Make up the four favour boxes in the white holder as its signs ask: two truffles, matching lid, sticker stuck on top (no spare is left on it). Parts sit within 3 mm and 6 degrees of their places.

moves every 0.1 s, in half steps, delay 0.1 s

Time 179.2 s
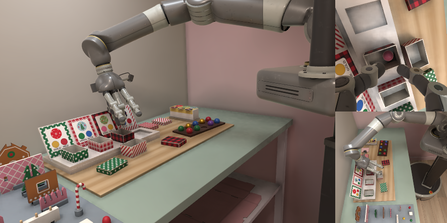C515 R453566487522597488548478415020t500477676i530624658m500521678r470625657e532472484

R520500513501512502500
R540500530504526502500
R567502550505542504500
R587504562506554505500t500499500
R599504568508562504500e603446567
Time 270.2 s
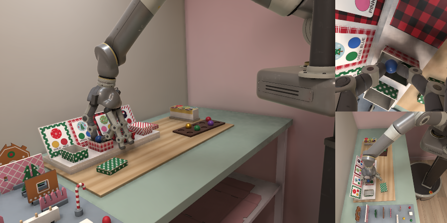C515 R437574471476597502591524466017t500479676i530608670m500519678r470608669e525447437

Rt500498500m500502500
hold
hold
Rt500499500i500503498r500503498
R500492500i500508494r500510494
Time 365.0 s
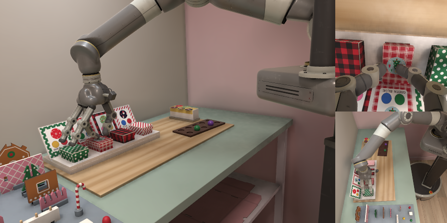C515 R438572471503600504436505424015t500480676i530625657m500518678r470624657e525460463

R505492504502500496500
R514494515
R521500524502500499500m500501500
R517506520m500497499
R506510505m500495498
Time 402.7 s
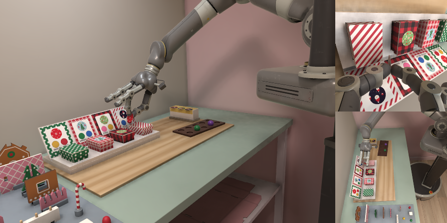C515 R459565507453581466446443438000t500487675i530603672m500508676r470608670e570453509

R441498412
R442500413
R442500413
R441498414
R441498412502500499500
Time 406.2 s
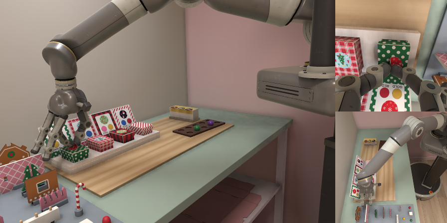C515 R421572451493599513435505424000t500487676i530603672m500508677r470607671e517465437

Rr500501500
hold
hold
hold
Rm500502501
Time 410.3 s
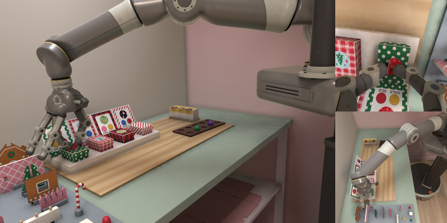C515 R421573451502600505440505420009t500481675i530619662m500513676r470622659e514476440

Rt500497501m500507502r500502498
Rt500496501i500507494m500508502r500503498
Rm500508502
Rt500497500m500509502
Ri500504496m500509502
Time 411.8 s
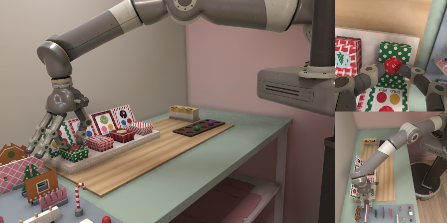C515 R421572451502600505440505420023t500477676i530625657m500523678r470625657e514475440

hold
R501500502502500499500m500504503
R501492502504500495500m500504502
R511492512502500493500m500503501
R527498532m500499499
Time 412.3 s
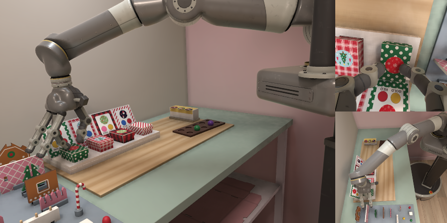C515 R421571451504600506440507420026t500477676i530623658m500526680r470625657e514476440

R528502537m500496498
R514508519m500495498
R498508497
R489504486
R484502479
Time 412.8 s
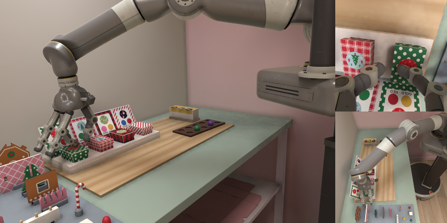C515 R425572456505600506440507420019t500477676i530623659m500519677r470625657e515472443

R482502476
R485496476m500502501
R490486483m500503501
R494482492
Rm500501500
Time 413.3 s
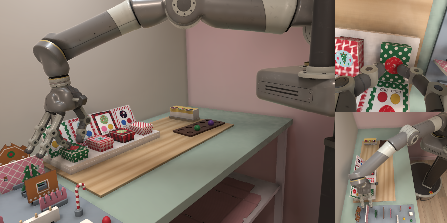C515 R421571451505600506440508420021t500477676i530623659m500521678r470625657e514478439

hold
hold
R501474502t500497500m500502500
R505448506503506500500
R518424521509530498500
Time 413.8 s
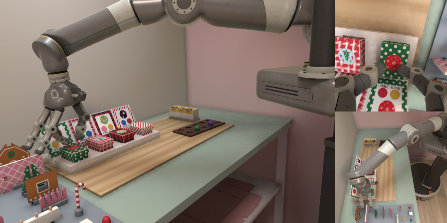C515 R421566451505600506439508421023t500476676i530623659m500522678r470625657e514477439

R538418537514556495500
R553432558518570497500
R569456576520574497500
R579482585522572499500
R581500587526570501500
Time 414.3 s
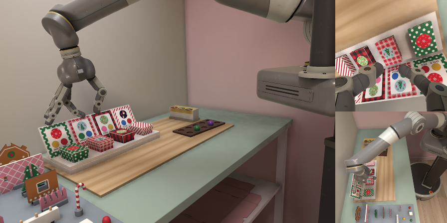C515 R435550466513598516407518468026t500474676i530623659m500523678r470625657e519459439

R581510587527572502500
R578512584528570504500
R579514585529570506500
R579514585530568507500
R579514585533566510500
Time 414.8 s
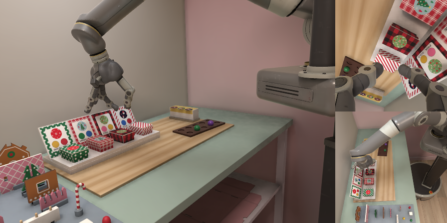C515 R457553490524593528408512538026t500474676i530623659m500523678r470625657e524448439

R579516585534566512500e501498484
R578516584535566514500
R577514585536564515500
R579514585538562517500
R581516587540560517500
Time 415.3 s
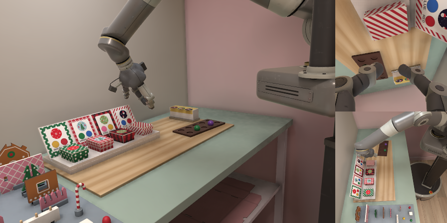C515 R479557514534585539450481584026t500474676i530623659m500523678r470625657e525447436

R579516585542558519500
R575516583542558523500
R577514585544558525500
R578514584545554524500
R577518582545552524500
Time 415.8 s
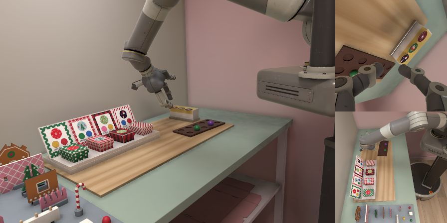C515 R501561538543576550508442581026t500474676i530623659m500523678r470625657e521455436

R569524576544548525500
R548536554534534519500
R525542526522520513500
R508528507512508506500
R500510500504502502500
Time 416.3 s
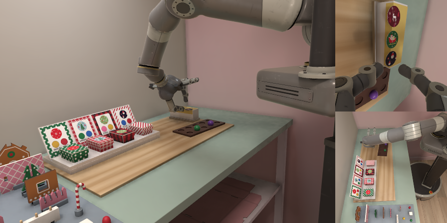C515 R514568553548568556543426552026t500474676i530623659m500523678r470625657e515470437

hold
hold
R504508505
R510514510
R514518515
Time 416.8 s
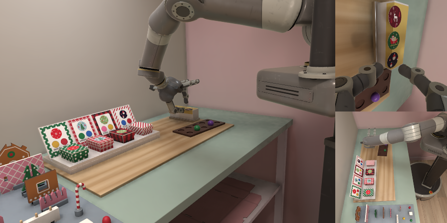C515 R515570554548567556544426551026t500474676i530623659m500523678r470625657e515472437

R514518515
R512516513
R511514512
hold
R501502502
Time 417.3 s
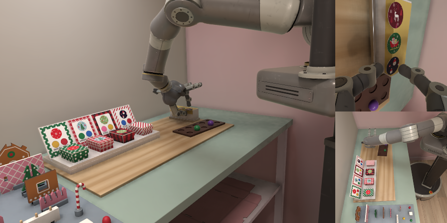C515 R518575557548567556544426551026t500474676i530623659m500523678r470625657e514475440

hold
hold
Rt500504500m500495500
Rt500505500
Rt500505500m500495500
Rt500505500m500495500
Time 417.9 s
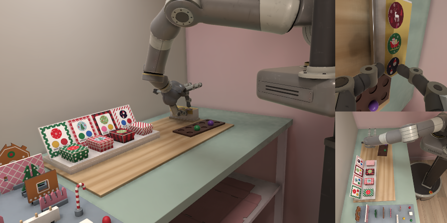C515 R518575557548567556544426551021t500476676i530623659m500520678r470625657e514475440

Rt500505500m500495500
Rt500505500m500495500
Rt500505500m500494500
Rt500505500m500494500
Rt500505500m500494500
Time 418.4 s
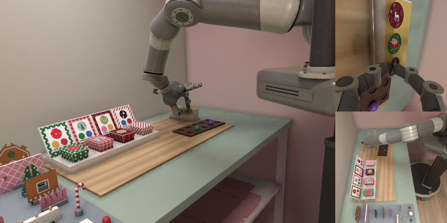C515 R518575557548567556544426551005t500484676i530623659m500512678r470625657e514475440

Rt500505500m500495500
Rt500505500
Rt500502499i500501499m500496498r500499501
Rt500503498i500498502m500492496r500496504
Ri500494505r500492506
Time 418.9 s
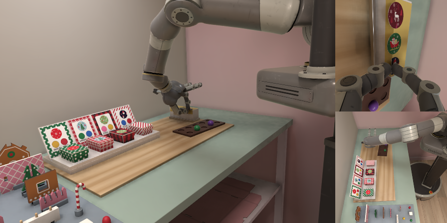C515 R518575557548567556544426551000t500488676i530623659m500509679r470625657e514475440

Rt500505498i500493506m500491496r500491507
Ri500494505m500491497r500492506
Ri500496503r500492506
Rr500492505
Rr500492505
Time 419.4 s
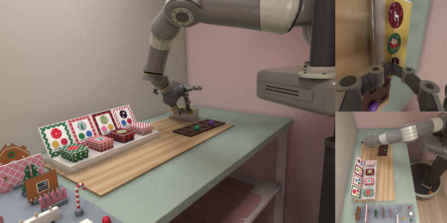C515 R518575557548567556544426551000t500488676i530614666m500508679r470612667e514475440

Ri500499501r500494504
R500494500499500498500i500498501r500495503
R501488502i500499501r500496502
R502482503
R505480504
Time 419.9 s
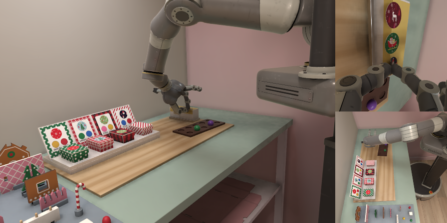C515 R518573558549567556543426551000t500488676i530609670m500508679r470603672e514474441

R508478507495500504500
R507476510492500509500
R508470511487500512500
R506470505484500512500
R488482487489500508500
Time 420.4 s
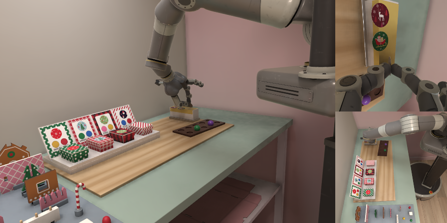C515 R520566560544574551548433557000t500488676i530611668m500508679r470603672e518464445

R466494465
R442498443497500502500
R430500430497500502500
R426500425497500502500
R425500424497500502500
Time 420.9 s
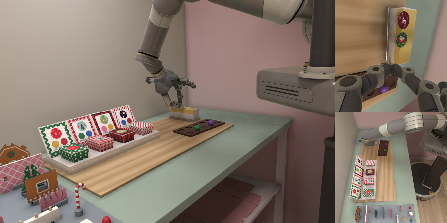C515 R507565546540578547551438560000t500488676i530611668m500508679r470603672e519459440

R424500422497500502500
R425500424497500502500
R425500424495500504500
R425500424495500504500
R425500424495500504500
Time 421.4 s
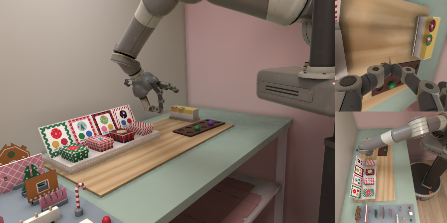C515 R486565524538581545552441562000t500488676i530611668m500508679r470603672e518462430

R427500427
R444506445497500502500
R464514462
R484510482
R495502494
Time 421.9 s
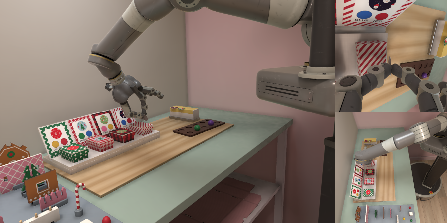C515 R470567509537582543553443563000t500488676i530611668m500508679r470603672e516467425

hold
R501500502
hold
hold
R499508498490500507500
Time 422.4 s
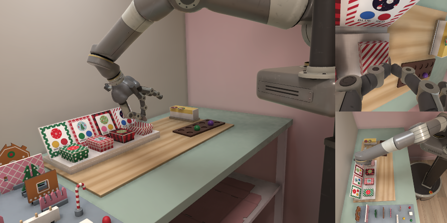C515 R470567509537583543553444563000t500488676i530611668m500508679r470603672e516467425

R495516496484500515500
R496514498477500520500
R499512496474500522500
R499508498472500523500
R501508502471500524500
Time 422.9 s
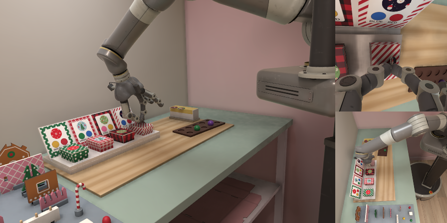C515 R469571507523594526560465572000t500488676i530611668m500508679r470603672e519459432

R502506503471500524500
R505504504471500524500
R505502504471502524500
R504504505474502522500
R502504503484500515500
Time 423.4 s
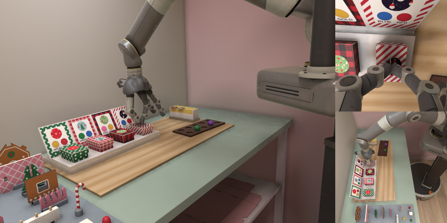C515 R469572508501600500565499576000t500488676i530611668m500508679r470603672e526448449

hold
hold
hold
hold
hold
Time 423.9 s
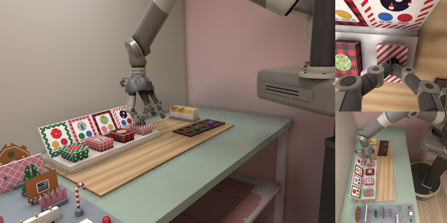C515 R469572508496600496565506576000t500488676i530611668m500508679r470603672e529446454

hold
hold
hold
hold
hold
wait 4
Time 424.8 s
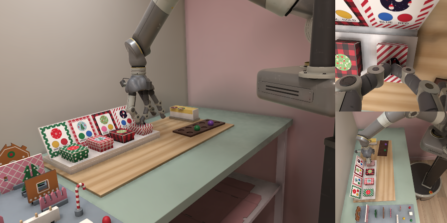C515 R469572508496600496565506576000t500488676i530611668m500508679r470603672e529445454

hold
hold
hold
hold
hold
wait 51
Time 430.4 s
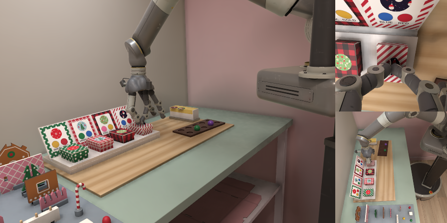C515 R469572508496600495565506576000t500488676i530611668m500508679r470603672e529445454

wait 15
Rt500505498m500493497
hold
hold
hold
hold
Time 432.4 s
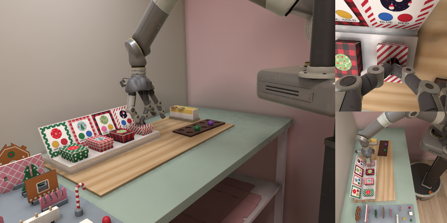C515 R469572508496600495565506576000t500488676i530611668m500508679r470603672e529445454

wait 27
Rt500503499m500496499
R499506498t500501500i500501500m500499500
Rt500499500m500501500
Rt500497500m500503500
Rt500496500m500504500
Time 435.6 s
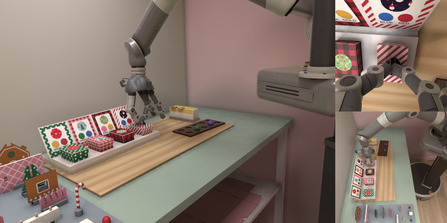C515 R469572508496600495565506576000t500487676i530611668m500508678r470603672e529446454

R499504498t500496499i500499501m500505500
Rt500496500i500500501m500506501
Ri500499501m500506501
Rt500498500
Rm500504502
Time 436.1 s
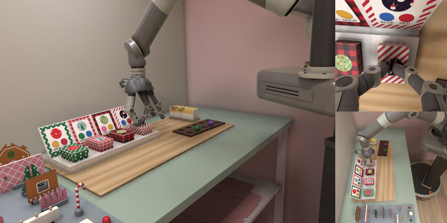C515 R469572507496600495565506576007t500482676i530611668m500513678r470603672e529446454

hold
hold
hold
hold
hold
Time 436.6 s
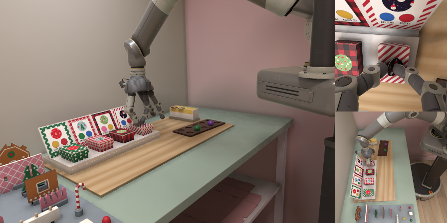C515 R469572507496600496565506576008t500482676i530611669m500513678r470603672e529446454

hold
hold
Rt500501500
hold
hold
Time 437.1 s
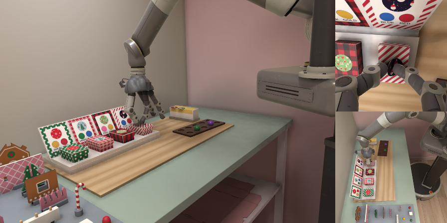C515 R469572507496600496565506576008t500482676i530611669m500513678r470603672e529446454

Rm500504502
hold
hold
hold
hold
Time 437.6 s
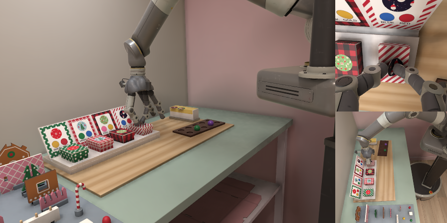C515 R469572507496600496565506576008t500483676i530611669m500514679r470603672e529446454

hold
hold
hold
hold
hold
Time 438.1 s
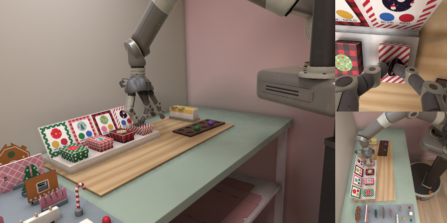C515 R469572507496600496565506576008t500483676i530611669m500514679r470603672e529446454

hold
Rm500503501
hold
hold
hold
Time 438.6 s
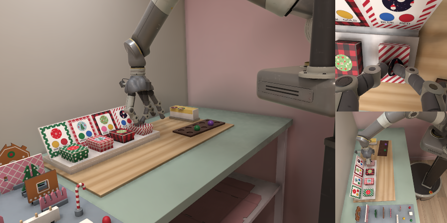C515 R469572507496600496565506576008t500483676i530611669m500514678r470603672e529446454

hold
hold
hold
hold
hold
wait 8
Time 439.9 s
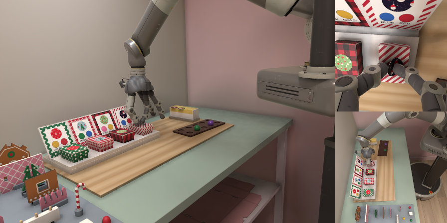C515 R469572507496600496565506576008t500483676i530611669m500514678r470603672e529446454

hold
hold
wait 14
Rm500502502
hold
hold
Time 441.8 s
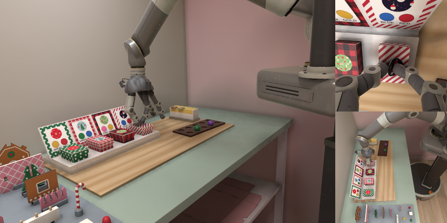C515 R469572508496600496565506576008t500483676i530611669m500514679r470603672e529446454

hold
Rm500503501
hold
hold
R500504497t500495500i500504497m500509500r500506496
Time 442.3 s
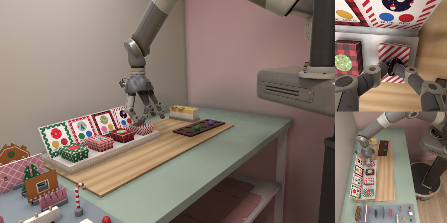C515 R469572508497600496565506576007t500483676i530611669m500513679r470603672e529446454

Rt500494500i500507494m500510500r500513492
R499502498t500493500i500510492m500510500r500517489
R499500498t500494500m500510501r500515490
Rm500508502r500509493
Rt500502500i500508493m500499500r500504496
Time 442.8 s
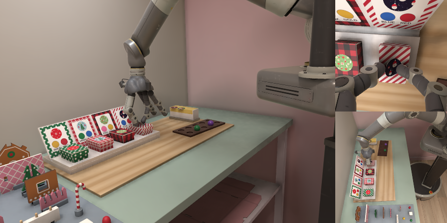C515 R469572507497600496565506576020t500477676i530617664m500520677r470621660e529446454

Rt500506499i500503497m500493499r500499501
Ri500499501r500496503
Ri500497503r500496503
Rt500503499i500497502m500496499r500495504
Rr500494505
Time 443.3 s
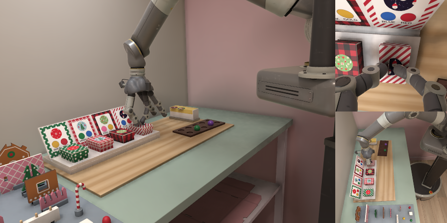C515 R469573507497600496565506576010t500481675i530616665m500514676r470616664e529446454

Rt500498501i500509492m500505502r500509493
R500498500i500511491r500507494
R500494500498500501500r500510491
R500490497497500502500r500505496
R488494484e497498490
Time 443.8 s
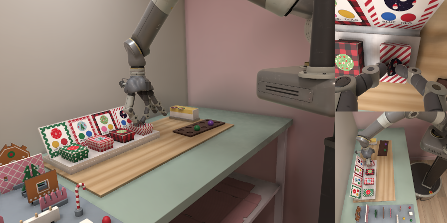C515 R468572507496600495565506576014t500480675i530624658m500517678r470620661e529446454

R474500469r500505496e489506478
R479508476r500502498e491508484
R495510494e496506498
R510508510r500501499e502502506
R516504518e506498511
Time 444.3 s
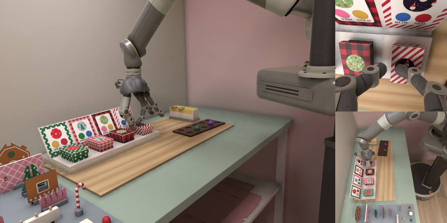C515 R465572503496600494565507576013t500480676i530625657m500517677r470623659e527446452

R520502523r500503497e505498514
R521500524m500505502
R517492520
R512484513m500505502r500503497
R506486505
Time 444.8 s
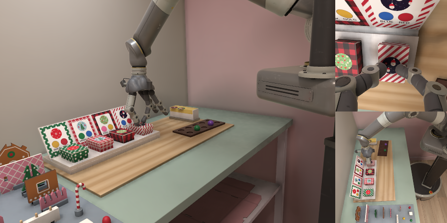C515 R470571508495600494564507576016t500480676i530625657m500519678r470622659e529445454

Rm500499500
hold
hold
R499476498500498500500t500491500m500507499
R498454497500490500500t500483500m500516499
